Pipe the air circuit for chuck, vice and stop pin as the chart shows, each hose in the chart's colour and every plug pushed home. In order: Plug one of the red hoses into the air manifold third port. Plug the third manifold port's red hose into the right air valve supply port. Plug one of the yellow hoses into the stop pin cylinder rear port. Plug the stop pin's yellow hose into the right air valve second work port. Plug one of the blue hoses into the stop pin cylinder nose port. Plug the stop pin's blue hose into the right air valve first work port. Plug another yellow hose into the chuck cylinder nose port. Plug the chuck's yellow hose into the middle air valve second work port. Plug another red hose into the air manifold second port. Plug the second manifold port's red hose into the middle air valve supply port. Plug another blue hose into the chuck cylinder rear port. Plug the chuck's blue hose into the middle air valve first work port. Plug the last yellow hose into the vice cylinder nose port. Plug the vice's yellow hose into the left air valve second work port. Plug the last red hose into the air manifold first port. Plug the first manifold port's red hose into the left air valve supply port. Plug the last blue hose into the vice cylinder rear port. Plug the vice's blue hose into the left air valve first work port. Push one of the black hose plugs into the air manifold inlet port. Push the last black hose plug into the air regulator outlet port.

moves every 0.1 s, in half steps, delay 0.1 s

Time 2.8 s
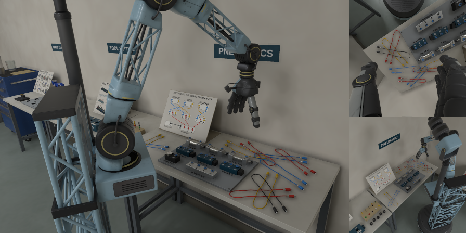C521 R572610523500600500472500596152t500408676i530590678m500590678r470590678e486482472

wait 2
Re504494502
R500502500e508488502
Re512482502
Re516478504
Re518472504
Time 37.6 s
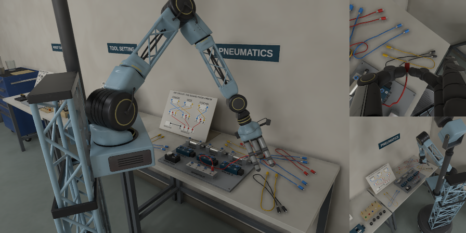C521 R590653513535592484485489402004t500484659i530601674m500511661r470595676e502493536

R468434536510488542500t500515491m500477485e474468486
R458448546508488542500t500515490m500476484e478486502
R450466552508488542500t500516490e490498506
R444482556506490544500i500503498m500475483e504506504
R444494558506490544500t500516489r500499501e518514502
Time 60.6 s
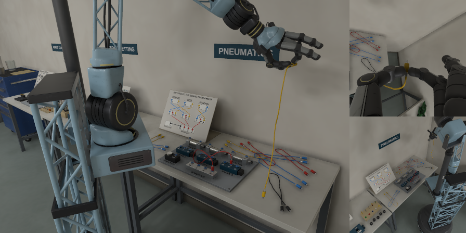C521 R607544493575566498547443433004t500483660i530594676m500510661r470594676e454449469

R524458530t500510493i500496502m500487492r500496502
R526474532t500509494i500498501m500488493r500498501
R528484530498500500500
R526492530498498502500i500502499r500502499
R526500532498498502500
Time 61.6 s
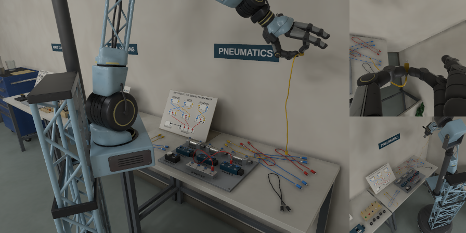C521 R620545509570572494552445435004t500483660i530594677m500511661r470594677e468453484

R514604522490506526500
R506614514488508530500
R502618510488508532500t500511493i500501500m500485491r500501500
R500616512488506532500t500512492m500483489
R496614516488506532500t500511493i500499500m500485491r500499500
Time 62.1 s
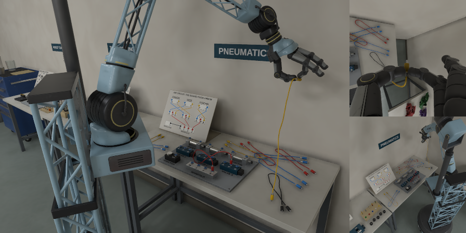C521 R621574513549586483561453436004t500483660i530595676m500511661r470595676e487463499

R496580512492504522500
R498536506496502510500t500510494i500499500m500487492r500499500
Rt500511492i500501500m500484490r500501500
R496496498t500509494m500487493
hold
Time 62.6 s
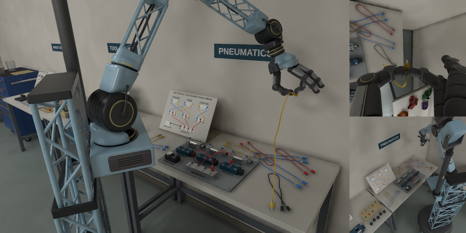C521 R621584514540589479564457437004t500483660i530594677m500510661r470594677e494468504

hold
hold
R488542510496500512500
R476586524490502524500
R462608542486500530500t500510494m500486492
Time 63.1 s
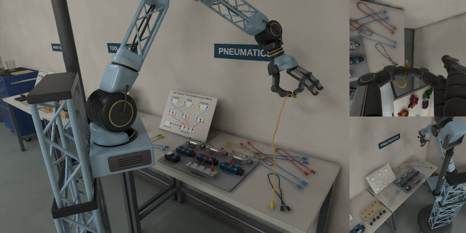C521 R618592516532592476567460438004t500483659i530594677m500511661r470594677e498472507

R452594554486498528500t500509494m500487492
R438578562488494526500t500511493m500485491
R436572570488494526500t500510494m500486492
R436570576488492526500t500509494m500487492
R436566578488492526500
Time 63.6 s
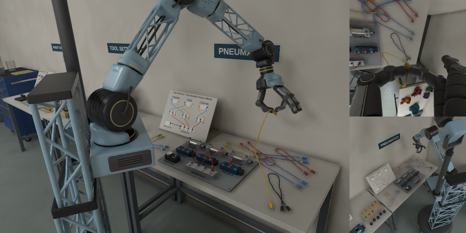C521 R603613532512594467578470445004t500483659i530594677m500511661r470594677e505483520

R434562578488492524500
R434562578488492524500t500510494m500486492
R434566578486492524500t500509494m500487492
R434566578486490522500t500510494m500486492
R436570574488492522500
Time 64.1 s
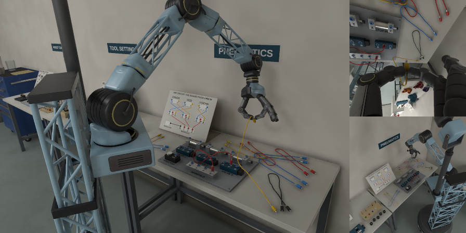C521 R587629552496590456587481454004t500483659i530594677m500511661r470594677e509498535

R438574572488492522500t500509494m500487492
R446584566486494522500t500510494m500486492
R454592566486496522500t500509494m500487492
R466600554488498520500t500510494m500486492
R476604540490500520500t500512492i500501499m500483489r500501499e542620532
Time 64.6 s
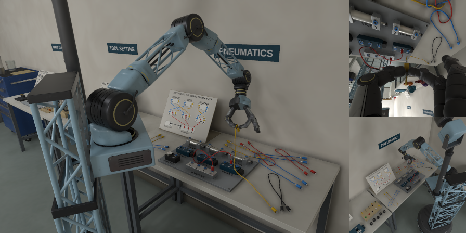C521 R573650569482582446591493460004t500483659i530594677m500511661r470594677e514522549

R484602524490502516500t500514491m500480487e544616520
R492594514492502514500t500512492i500500499m500482489r500500499
R496578508496500508500t500514491m500480487
R496560504t500511493i500498501m500484490r500498501
R500532500i500499501r500499501
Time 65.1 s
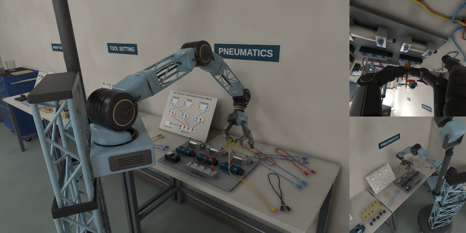C521 R571672573474577441592500460004t500483659i530594676m500511661r470594676e521546553

R500512500t500509494m500487492
hold
Ri500501500r500501500
hold
hold
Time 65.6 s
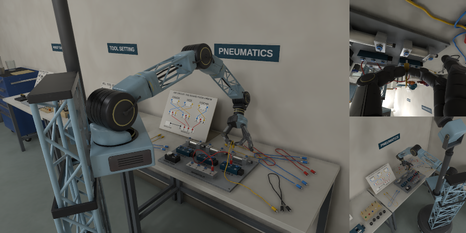C521 R571673573474577442592500460004t500483659i530594677m500511661r470594677e521547553

hold
R500506498
R498514498
R496518498
R496516500
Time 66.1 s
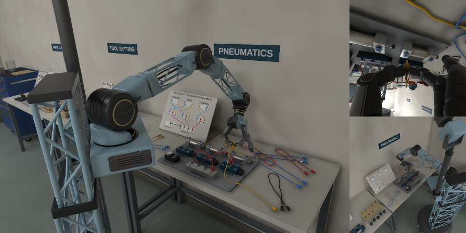C521 R570675572474577442592500460004t500483659i530594677m500511661r470594677e521548554

R498514500
R500512500
R500512500
R500510500
R502506502t500510494m500486491
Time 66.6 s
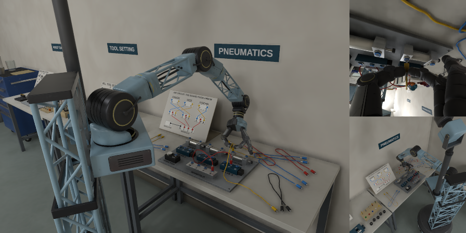C521 R570678573474577442592500460004t500483659i530594677m500511661r470594677e522551554

R504504506t500511493m500483489
R504506508t500513492m500481488
R504506510t500514491m500479486
R502508506t500516490m500477484
R500508502t500517489m500475482
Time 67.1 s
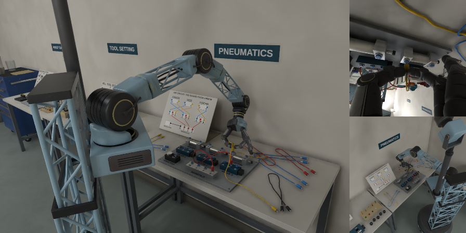C521 R571679574474577442592500460004t500483659i530594677m500511661r470594677e522553554

R500512498
R500516498
R500520498
R500518498
R500514498
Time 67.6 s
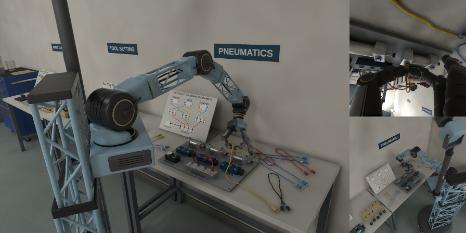C521 R571681574474577442592500460004t500483659i530594677m500511661r470594677e522555555

hold
hold
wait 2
R500504498
R502500498
R502498498
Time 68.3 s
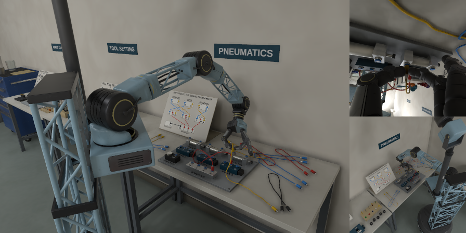C521 R571681575474577442592500460004t500483659i530594677m500511661r470594677e522555555

R502496498
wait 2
R500502498
R500506498t500513492m500480487
R500504500t500505497m500493496
R498502500t500499500m500500501
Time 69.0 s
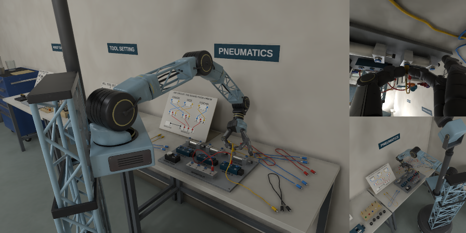C521 R571681575474577442591500460004t500483659i530594677m500511661r470594677e522555555

Rm500501500
R498500500t500498500
R502488506m500502499
R506470512t500496500m500504500
R506450520t500494500i500510495m500508500r500510495
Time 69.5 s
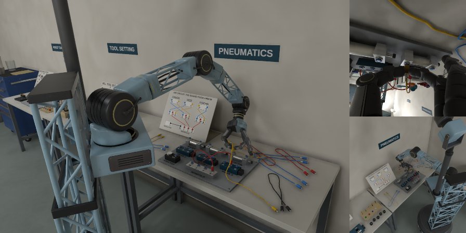C521 R571679576474577442592500460008t500481659i530594677m500513661r470594677e522554555

R502436524t500495499i500517491r500517491
R486422532t500498499i500517491m500505499r500517491
R472420534i500516489r500516489
R474446524t500501499i500513491r500513490
Ri500510492r500510492
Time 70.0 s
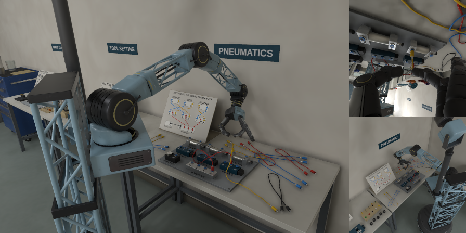C521 R567662583475577442592500460019t500477658i530616664m500519660r470616664e517543556

Rt500501500i500508493r500508493
Ri500505496
hold
R488482504500498500500t500499500m500501500r500502499
R470454514500494498500
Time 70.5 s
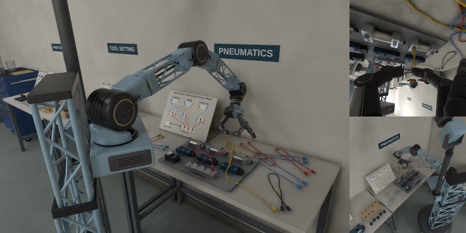C521 R567661583475577441592500460018t500478658i530625657m500520660r470624657e517543556

R466432502498486492500
R482432464492480484500m500501500
R508450422488478480500
R524472398484478482500
R528486390484476484500e472446490
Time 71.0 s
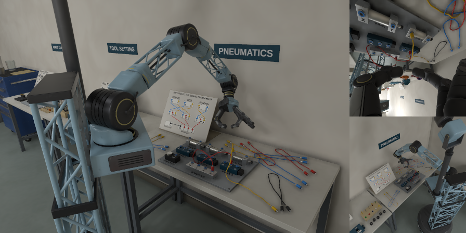C521 R565648572493575434596486475021t500477658i530625657m500521660r470625657e505523556

R530496388484476486500
R532496386486474488500
R532498384488474490500
R532498386490474492500
R530498386492476494500
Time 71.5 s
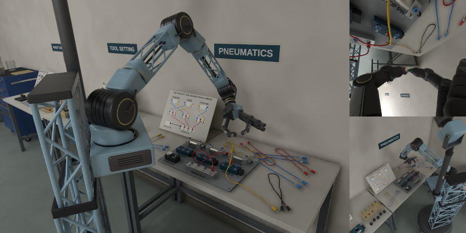C521 R573647543515567427597476498021t500477658i530625657m500521660r470625657e500512553

R532500384494476496500
R532502384496478498500
R532504384498478500500e506476478
R532504384500480500500e512478476
R532506384502482502500e518482474
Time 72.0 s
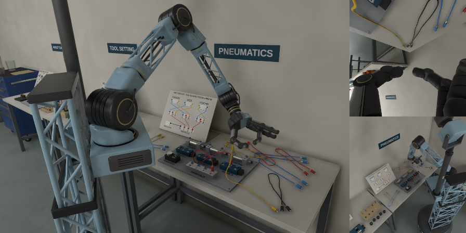C521 R581648515529565430595475517021t500477658i530625657m500521660r470625657e500506548

R532510384504484504500e524488474
R532516386506486504500e530494474
R532522388508488506500
R530536394510488508500
R530552402510488508500
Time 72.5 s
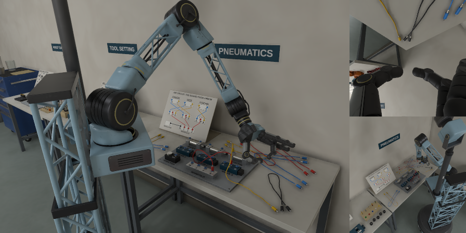C521 R589653486534570437594478527021t500477658i530625657m500521660r470625657e508505541

R522574420512486510500
R516594442512482514500
R512602460512482516500
R508600476510484514500
R504574488508488510500
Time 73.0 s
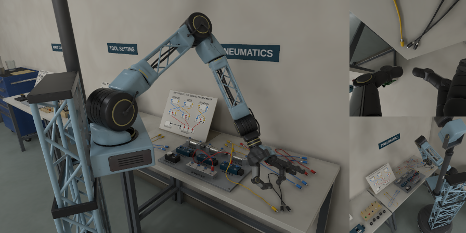C521 R594675472533579448592486537021t500477658i530625657m500521660r470625657e522521541

R500536496
R500508500
hold
hold
R498520498500502500500
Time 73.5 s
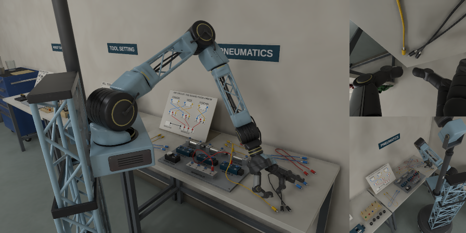C521 R594680472533580450591487540021t500477658i530625657m500521660r470625657e523525542

R494540498
R494554498500502500500
R496550500500502500500
R496544498
R498538498
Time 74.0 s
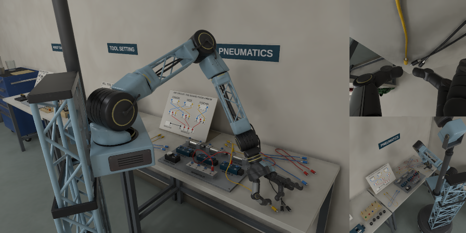C521 R592691471531580449592488538021t500477658i530625657m500521660r470625657e525537547

R500530502
R500520502
R500512500
R500506500
R500502500
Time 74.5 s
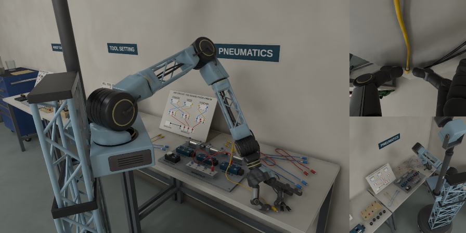C521 R592696472532580449592488538021t500477657i530625657m500521660r470625657e525543549

hold
R500502500
Rt500499501
hold
Rt500503501m500496500
Rt500504501m500495500
Rm500495500
Rt500504501m500495500
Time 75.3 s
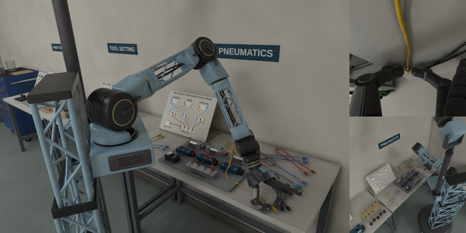C521 R592696472532580450592488538013t500480658i530625657m500517660r470625657e525543548

Rm500495500
Rt500503500m500495500
Rt500503500m500495500
Rt500504500m500495500
Rt500501499m500495497r500499501
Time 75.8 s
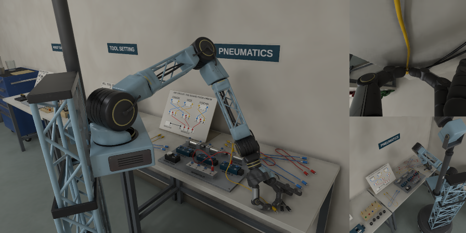C521 R592696472532580450592488538005t500483658i530625657m500512661r470625657e525543549

Rt500507495i500497503m500487491r500496503
Rt500512492i500493506m500479485r500493506
Rt500514491i500491508m500477484r500493506
R500498500t500515491i500492507m500476484r500492506
R500492498i500492506r500492506
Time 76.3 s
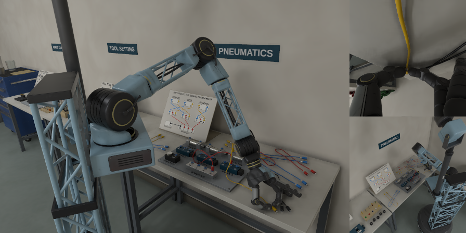C521 R592696472532580450592488538005t500483658i530618663m500511660r470617663e525543549

R500484498i500491507r500492506
R500476498t500516490r500492505e502472488
R500468498t500513492i500493505m500480487r500492505e502460482
R500460498t500509494m500486491r500492505e500452480
R500450500t500508495i500497502m500488493r500492505e498440474
